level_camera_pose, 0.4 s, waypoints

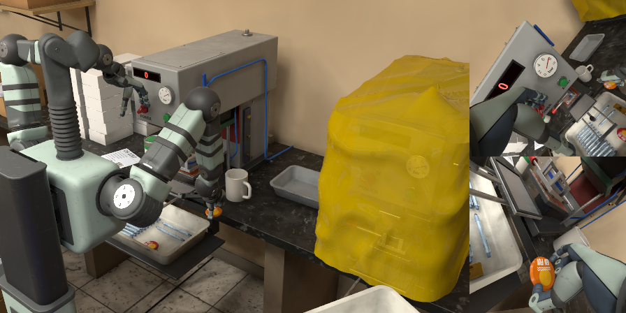R -67 899 1376, 2 100 10, 24 -10 97, 31, tips 14 11 92, 13 70 92, 5 38 53, -8 36 48. L -298 542 1394, 0 100 0, -60 0 -80, 81, tips 13 10 103, 18 -89 104, 3 -89 105, -11 -90 102. Camera 1028, 0 45 89, 100 0 0
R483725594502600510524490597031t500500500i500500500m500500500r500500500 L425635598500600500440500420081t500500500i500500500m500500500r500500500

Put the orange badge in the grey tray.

R517716606509598516551482584015t500511498i502487497r500499500 L425636599500600500440500420081
